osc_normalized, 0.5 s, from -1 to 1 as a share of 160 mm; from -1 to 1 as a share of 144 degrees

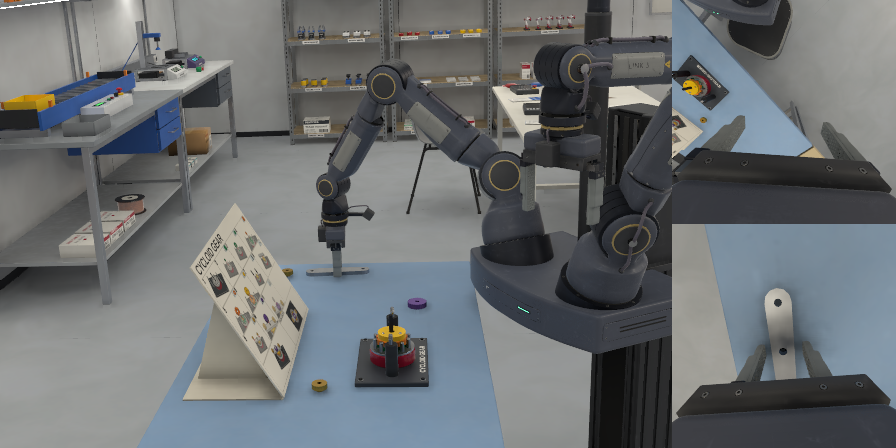R 351 -521 15, 0 0 -100, 39 92 0, 52. L 311 349 382, 0 0 -100, -31 95 0, 110. Base. Camera 1111 1427 775, -35 -89 -29, -92 38 -5

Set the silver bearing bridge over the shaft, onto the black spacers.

[-0.003, 0.002, -0.005, 0.000, 0.000, 0.000, 0.52, 0.000, 0.000, 0.000, 0.000, 0.000, 0.000, -1.00, 0.000, 0.000, 0.000]
